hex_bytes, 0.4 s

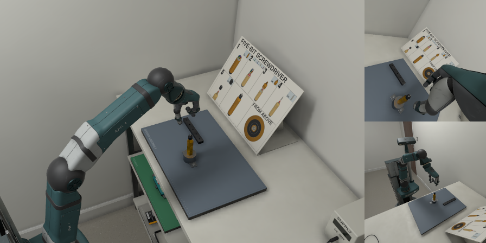R 24 831 945, 0 100 0, 77 0 64, 27, tips 15 18 124, 15 76 125, 6 44 75. Camera 1068, 1 67 74, 100 -1 0

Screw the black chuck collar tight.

done
